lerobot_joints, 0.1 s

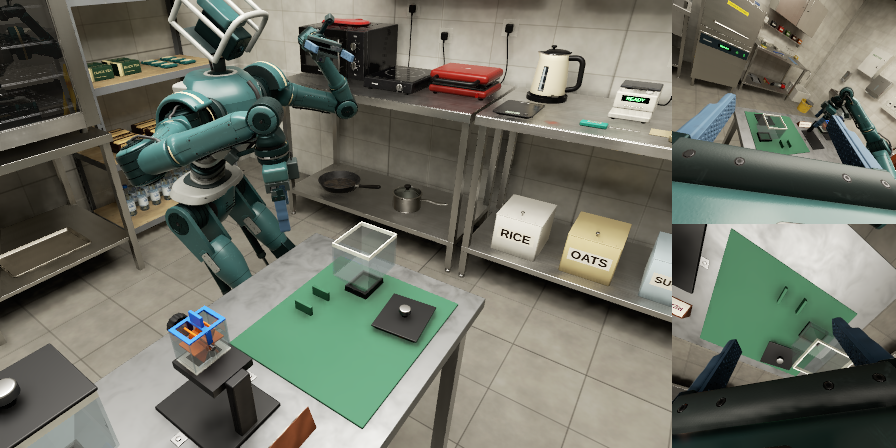R joints 100 71 -79 86 -88 106 168, 459 -455 278, 9 3 -100, -47 88 -2, 110. L joints 64 36 -3 143 73 -85 -128, 354 120 497, 69 -72 -7, -67 -68 30, 110. Torso joints 336. Base. Camera 868 -1193 738, -32 80 -51, 93 36 -2
{"right_j1.pos": 100.3, "right_j2.pos": 71.3, "right_j3.pos": -78.8, "right_j4.pos": 86.1, "right_j5.pos": -87.8, "right_j6.pos": 105.9, "right_j7.pos": 167.7, "right_grip.pos": 100, "left_j1.pos": 63.6, "left_j2.pos": 36.5, "left_j3.pos": -2.7, "left_j4.pos": 143.4, "left_j5.pos": 73.0, "left_j6.pos": -84.6, "left_j7.pos": -128.2, "left_grip.pos": 100, "t1.pos": 336.3, "forward.pos": 0.0, "left.pos": 0.0, "turn_left.pos": 0.0}

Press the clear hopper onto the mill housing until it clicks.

{"right_j1.pos": 103.6, "right_j2.pos": 58.0, "right_j3.pos": -86.0, "right_j4.pos": 82.8, "right_j5.pos": -90.8, "right_j6.pos": 111.6, "right_j7.pos": 163.5, "right_grip.pos": 100, "left_j1.pos": 63.3, "left_j2.pos": 36.5, "left_j3.pos": -2.6, "left_j4.pos": 143.5, "left_j5.pos": 73.0, "left_j6.pos": -84.5, "left_j7.pos": -128.3, "left_grip.pos": 100, "t1.pos": 337.2, "forward.pos": 0.1, "left.pos": 0.0, "turn_left.pos": 0.0}
